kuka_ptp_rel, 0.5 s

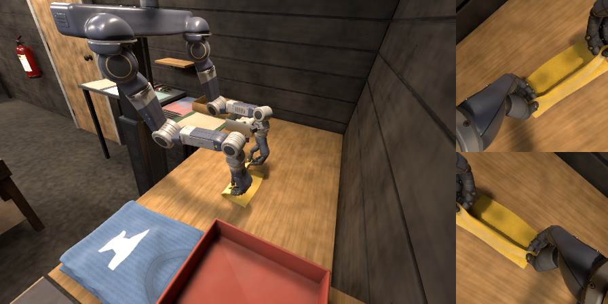R joints -54 26 54 81 -11 -89 -1, 432 -55 876, -50 13 -86, 87 11 -49, 1, tips 16 41 122, 20 58 124, 4 57 124, -12 54 122, -27 57 110. L joints 37 22 -54 85 25 -88 16, 427 141 875, -50 -13 -86, -87 11 49, 3, tips 17 -40 123, 21 -58 124, 4 -58 125, -13 -55 121, -27 -56 109. Torso joints 711. Base. Camera 674 -651 1469, -36 75 -55, 89 46 5

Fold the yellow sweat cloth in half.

R: PTP_REL {A1 10.63, A2 7.81, A3 -2.17, A4 -18.24, A5 -5.54, A6 2.02, A7 -1.99}
R: GRIP(0.0)
L: PTP_REL {A1 -8.68, A2 7.98, A3 2.66, A4 -17.59, A5 7.42, A6 2.58, A7 0.35}
L: GRIP(0.0)
